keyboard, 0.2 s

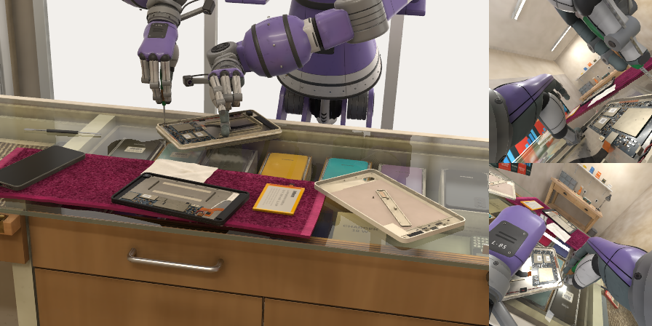R -142 473 1432, 1 99 -11, -17 -11 -98, 2, tips 15 38 124, 24 54 125, 7 55 126, -10 41 57. L -28 493 1353, 10 64 -76, 5 76 65, 45, tips 14 -6 121, 15 -90 124, 7 -44 74, -10 -40 66. Camera 538, 1 39 92, 100 -2 0

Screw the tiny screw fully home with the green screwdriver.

R> s1 e21 x2 ring 0 1 -2
